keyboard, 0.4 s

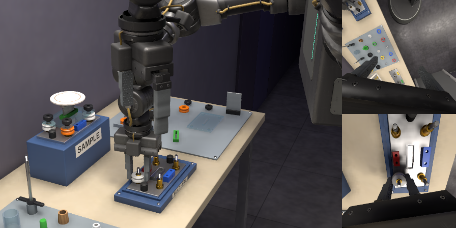R -75 684 1153, 0 100 0, 97 0 -25, 34. L -40 328 748, 0 100 0, 49 0 -87, 110. Camera 728, 1 41 91, 100 -1 0

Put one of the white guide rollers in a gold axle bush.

R> z10
